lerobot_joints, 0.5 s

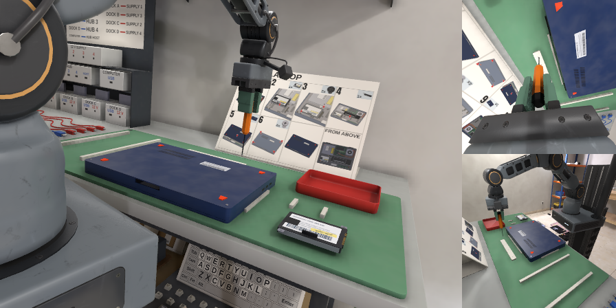R joints -12 48 62 0 70 -78, 633 120 167, 0 0 -100, -100 0 0, 18. Torso joints 540. Base. Camera -5 -317 257, 77 57 -27, 62 -78 12
{"j1.pos": -11.8, "j2.pos": 48.1, "j3.pos": 62.0, "j4.pos": 0.0, "j5.pos": 69.9, "j6.pos": -78.0, "grip.pos": 19, "t1.pos": 539.9, "forward.pos": 0.0, "left.pos": 0.0, "turn_left.pos": 0.0}

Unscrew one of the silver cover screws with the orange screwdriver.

{"j1.pos": -12.6, "j2.pos": 50.0, "j3.pos": 61.0, "j4.pos": 0.1, "j5.pos": 69.0, "j6.pos": -52.0, "grip.pos": 9, "t1.pos": 539.9, "forward.pos": 0.0, "left.pos": 0.0, "turn_left.pos": 0.0}
